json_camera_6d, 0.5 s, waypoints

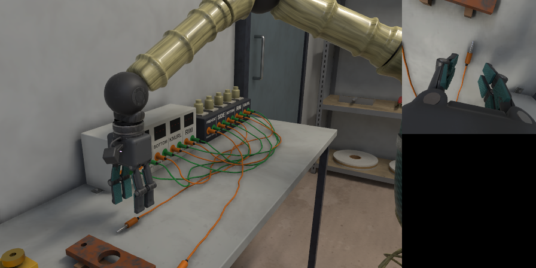R -150 139 757, -1 95 31, -82 -18 55, 56. Camera 433, -1 -95 -32
{"arm": {"position": [-0.150, 0.139, 0.757], "rotation": [-0.576, 0.247, -0.779, -0.818, -0.182, 0.546], "gripper": 0.056}}

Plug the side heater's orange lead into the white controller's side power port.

{"arm": {"position": [-0.143, 0.182, 0.772], "rotation": [-0.561, 0.251, -0.789, -0.828, -0.176, 0.533], "gripper": 0.025}}
